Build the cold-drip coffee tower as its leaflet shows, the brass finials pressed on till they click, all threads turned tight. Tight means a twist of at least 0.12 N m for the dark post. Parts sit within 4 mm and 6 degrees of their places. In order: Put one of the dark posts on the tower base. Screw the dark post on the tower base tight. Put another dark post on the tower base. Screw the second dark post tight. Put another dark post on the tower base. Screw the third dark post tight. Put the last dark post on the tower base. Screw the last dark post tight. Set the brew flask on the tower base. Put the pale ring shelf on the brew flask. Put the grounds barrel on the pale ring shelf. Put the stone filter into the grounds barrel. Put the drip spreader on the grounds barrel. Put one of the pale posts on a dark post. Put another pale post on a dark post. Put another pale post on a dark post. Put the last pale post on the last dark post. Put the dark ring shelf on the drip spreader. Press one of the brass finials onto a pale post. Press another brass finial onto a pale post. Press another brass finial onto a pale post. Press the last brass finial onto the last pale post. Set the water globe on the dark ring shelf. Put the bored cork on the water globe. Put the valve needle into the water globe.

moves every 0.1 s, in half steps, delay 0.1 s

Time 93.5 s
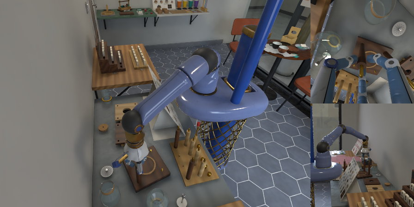C540 R484665349501600500450501587025t500479646i518510646m483511646e542572397

R500498500498382498500
R500500500500384498500
R500500500500384500500t500499500m499501500
R500498500498382500500
R500498500498382500500
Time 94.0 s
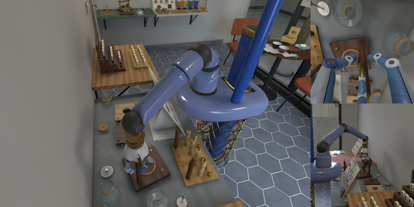C540 R485665348501600500400501497029t500477646i520511646m480511646e537569401

R500500502500384500500
R500500500500384500500e483498511
R500500500500382498500
R500500500500382500500
R500498500500384500500
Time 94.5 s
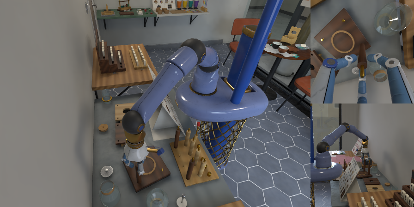C540 R485665348501600500457500410030t500477646i520511646m480512646e532568405

R500498500500384500500
R500500502500382500500
R500500502500384500500
R500500500500384498500
R500500500500384498500
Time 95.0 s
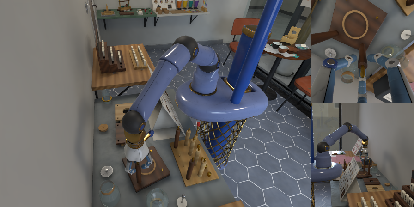C540 R485664348501600500559499419030t500477646i520511646m480512646e525568409

R500500500498382500500e483500513
R502500500498382500500
R502500500500384500500t500501500i499500500m501499500
R500500500500382500500t500503499i496498499m503498499
R500498500498382500500t500501500i499500500m501499500
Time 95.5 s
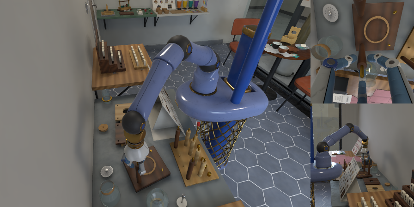C540 R485665348501600500599499514029t500478646i519511646m480511646e520569413

R500500500498384500500t500503499i496498498m504498499
R500500502498392500500t500507497i491495495m509495496
R500500500500430500500t500501500i498499500m501500500
R500498500500474500500t500498502i503502502m497502502
Rt500496502i505502502
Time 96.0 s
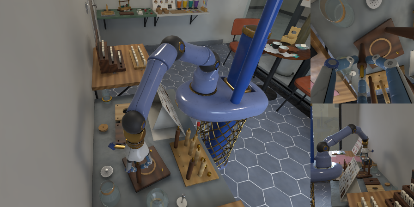C540 R485664348501600500554499584020t500481645i515509645m484509645e516570416

Ri505502501
Rt500503500i499499501m502499500
R500500500500502500500t500505500i496498500m505497500
R500500500500504500500t500505500
R500500500502508500500t500505500i495497500m505497500
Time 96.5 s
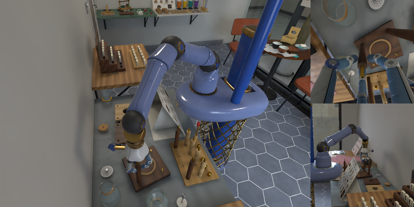C540 R485664348501600500555500584022t500482647i517510647m484509647e516570416

R500500500502516500500t500501500i498499500m501500500
R500500500500554500500t500505498i494496497m507496497
R500502502500594500500t500510495i488493493m513492493
R500502500500614502500t500514493i483491490m517488489
R500500500500618502500m516489490e527490480
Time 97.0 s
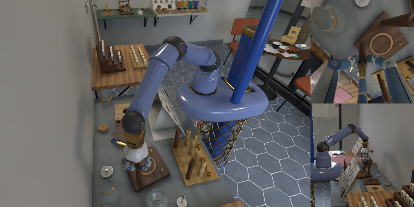C540 R485665348502600500588499547017t500484647i515508646m486509647e519569414

R500500500500618500500i484492491m515489490
R500500500500618500500
R500500502502618500500i484493491
R500500502502618500500
R500500500502618500500
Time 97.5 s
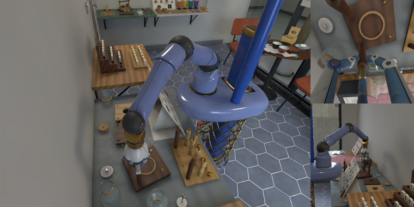C540 R485665348501600500583499444016t500484646i514508646m487509646e525568409

R500500500500618500500
R500500500500618502500m514488491
R500500502500618502500
R500500500500618500500e527504480
R500500500500618500500
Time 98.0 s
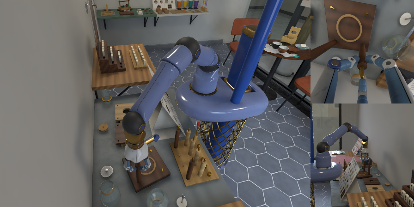C540 R485665348501600500488500401016t500484646i514508646m486509646e531568405

R500500500502618500500
R500500502500618500500
R500500500500618500500
R500500500500616502500
R500500500500616502500
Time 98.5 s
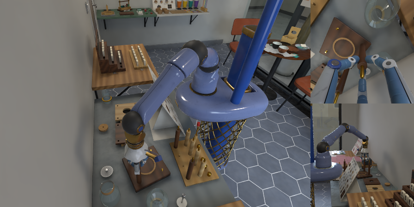C540 R485665348502600500406501465016t500484646i514508646m486508646e536570401

R500500502500618500500
R500500502500618500500
R500500500500618500500
R500500500500618502500e525514480
R500500502502618502500
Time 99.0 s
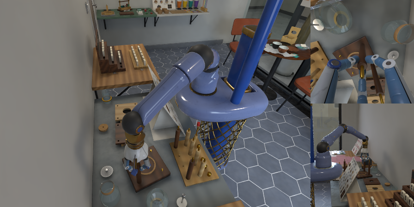C540 R485665348502600500426501567016t500484646i514508646m486508646e542572397

R500500502502618500500
R500500502500618500500i485493492m514487491
R500500500500618502500
R500500500500618502500
R500500500500618502500
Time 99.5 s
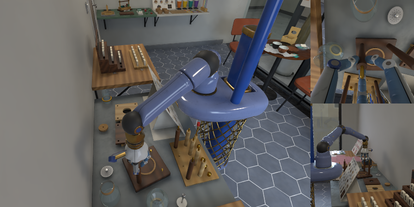C540 R484665348501600500525500597016t500484646i514508646m486508646e546576393

R500500502502610500500e517520487
R500500502502568500500
R500500500500526500500
hold
hold
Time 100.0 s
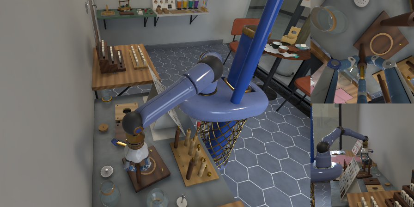C540 R484665349501600500578499563016t500484647i513508646m486508647e548578391

R500500500500494500500t500510495i490494494m511491493
R500500500500490500500t500503498i496498498m504497498
R500500500500488500500t500499500i501500500m499500500
R500500500500480500500t500499500i501500500m499501500
R500500500500444500500t500498500i502501500m499501500
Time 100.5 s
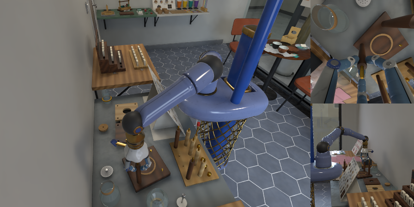C540 R484665348501600500573499568019t500482647i514509646m484508647e548578392

R500498500500406500500t500498500i502501500m498501500
R500498500500388500500t500495500i504502500m496503500
R500498500500384500500t500496500i504502500
R500498500500384500500i503501500m498502500
R500500500500384500500e489488511
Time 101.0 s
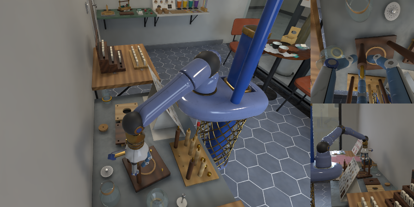C540 R485665348501600500492500600029t500477647i518511646m480511647e544574395

R500500502500384500500
R500500500500384498500
R500498500500384498500
R500498500500384498500
R500498500500384500500
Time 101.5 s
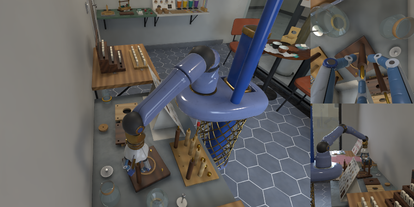C540 R485665348501600500409501541030t500477647i519511646m480511647e539571398

R498500502500382500500
R500500502500384498500e483492513
R500498500500384498500
R500500500500384498500
R500500500500384500500
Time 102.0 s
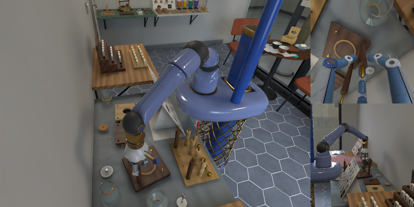C540 R485665348501600500421501439030t500477647i519511646m480511647e534568402

R500498500500384500500
R500498500500384498500
R500500500500384498500
R500500502500384500500
R500498500500384500500e485498513
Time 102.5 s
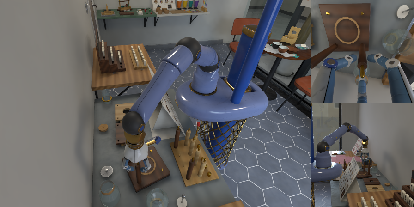C540 R485665348501600500517500401030t500477647i519511646m480511647e528567407

R500498500500384500500
R500500500500384498500
R500500502500384498500
R500500500500384500500
R500500500498384500500t500502500i499499501m501500500
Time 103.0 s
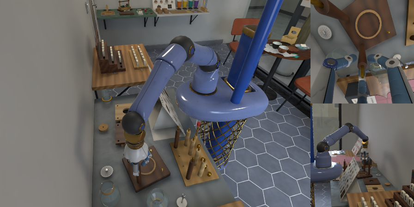C540 R485665348501600500595499468030t500477647i519511646m480511647e522568411

R502500500498384500500t500504499i497498499m505497498
R500500502500384500500t500501500i499499500m501500500
R500500500500384500500
R500500500500392500500
R500498500500432500500
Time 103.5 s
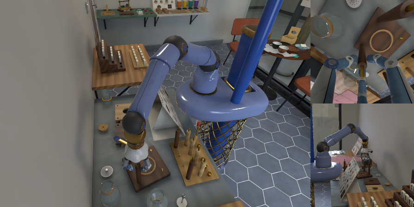C540 R485665348501600500574499568026t500479646i518510646m482511647e517570415

R500498502500476500500
R500500500
hold
Rt500503500i498499500m503498500
R500500502t500505500i496498500m505497500
R500500502500504498500
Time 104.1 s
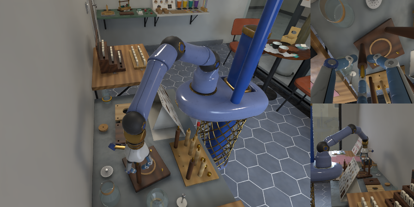C540 R485665348501600500559499581025t500480647i517510646m482510647e516570416

R500500502500508498500t500505500i496498500m505497500
R500500500500516500500t500501500i499500500m502499499
R500502500500552500500t500506497i494496497m508495496e517494489
R500502500500592500500t500510495i487493493m513492492
R500500500502612502500t500514493i484491491m516489490
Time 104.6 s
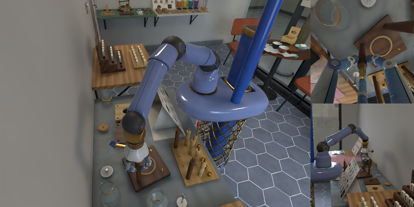C540 R485665348502600500579499561018t500483647i515508646m486509647e519569414

R500500500502616502500i484492491
R500500500500616500500
R500500502500616500500
R500500500502616500500t500512494
R500500500502616500500
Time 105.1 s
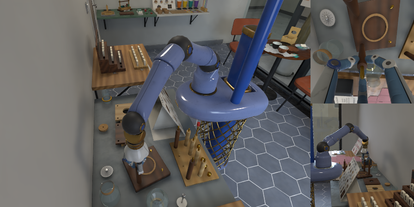C540 R485665348501600500592499460017t500484646i514508646m487509646e524568410

R500498502500616502500
R500498500500616502500
R500500500500616500500i485493491m514488491
R500500502500616500500
R500498502502616500500
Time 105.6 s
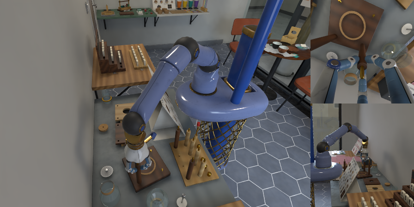C540 R485666348501600500508500400017t500484646i514508646m487509646e530568406

R500498500502614500500e527506480
R500498500500616500500
R500498500500616502500
R500498502500616500500
R500498502500616500500
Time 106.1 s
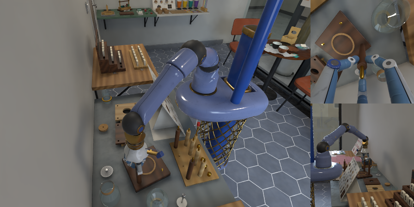C540 R485666348501600500417501445017t500484646i514508646m487509646e535569401

R500498500500616500500
R500498500500616502500
R500498500500616502500
R502498500500616500500e525512482
R502498500500616500500i485494492m513487491
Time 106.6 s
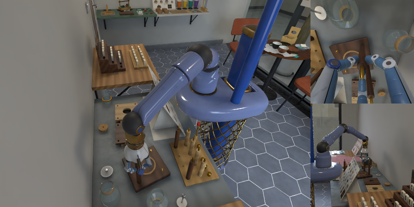C540 R485666348501600500412501547017t500483646i514508646m486509646e541572397

R500498500500614502500
R500498500500616502500
R502498500500616500500
R502498500500616500500
R502500500502616500500
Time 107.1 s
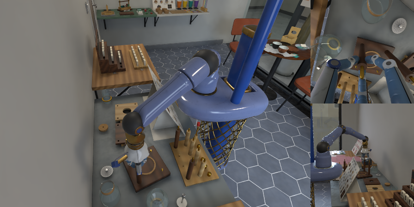C540 R484666348501600500499500600017t500484646i514508646m486508646e545575394

R502500500502616500500
R500498500500608502500e517518487
R500498500500568502500
hold
R500498500500504500500
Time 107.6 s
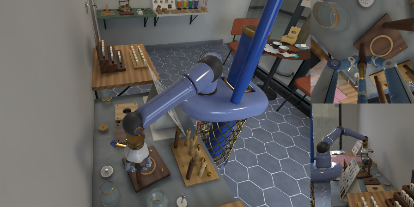C540 R484666348501600500574499567017t500484646i514508646m486508646e548578391

hold
hold
R500498500500494500500t500510496i489494495m511491494
R500498500500490500500t500503498i496498498m504497498
R500496500500488500500t500499500i501500500m499500500
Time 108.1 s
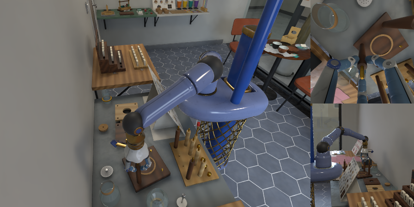C540 R484666348501600500572499569017t500483646i514509646m486508647e548578392

R500496500500480500500t500499500i501500500m499501500
R498498500500444500500t500498500i501501500m499501500
R498498500500408498500t500498500i502501500m498501500
R498498500500390498500t500496499i503501499m497502499
R500498500500384500500t500497500
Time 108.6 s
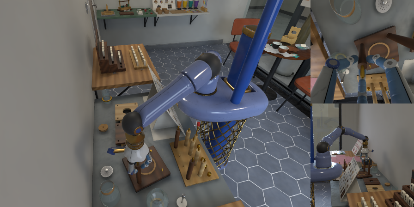C540 R484665348502600500520499598024t500480646i517510646m483510647e545576394

R502498500500384500500i501501500
R500500502500386500500i501501500m498501500e487490507
R498500500500384498500i501501501
R500500502500384498500t500499500
R500500502498386498500
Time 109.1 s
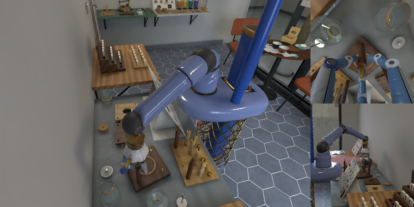C540 R484665348501600501423501564029t500478646i519511646m480511646e541572397

R500498500498386498500i501500500
R500498500500384500500i501500500
R500500500500384500500
R500500500500386498500e483496511
R498498500500386498500
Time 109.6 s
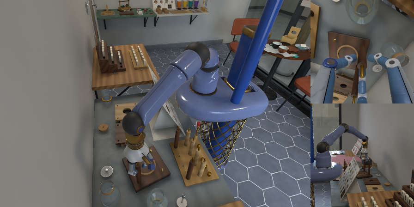C540 R484665348501600500407501464030t500477646i520511646m480511646e536570401

R500498500500384498500
R500498502500386500500
R500500502498386500500
R500500500500384498500
R500500500500384498500
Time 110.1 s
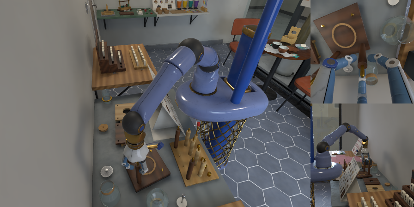C540 R484665348501600500487500401030t500477646i520512646m480511646e530568405

R500500500500386498500
R500498502500386500500
R500500500500384500500e485500511
R500500500500384498500
R500500500500384498500
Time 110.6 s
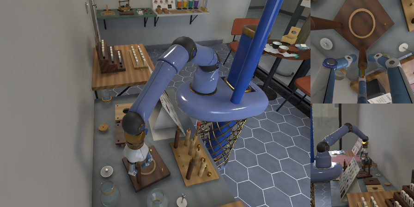C540 R484665348501600501580499441030t500477646i520512646m480511646e525568409

R500500502498386500500
R502500502498386500500t500502500i499499500m501499500
R500498500500384498500t500503499i496498499m503498499
R500500500500384498500t500501500i499499500m501500500
R500500500498386500500t500503499i496498498m504498499
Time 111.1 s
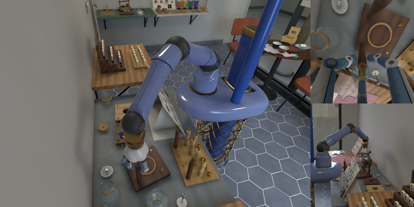C540 R484665348502600501591498542026t500479646i518510646m482510646e519570413

R500500502498394500500t500507498i491495496m508495497
R500498500500432500500t500501500i499499500m501500500
R500500500500474500500t500498501i503502502m498502501
Rt500496502i505502503m497503502
Rt500497501
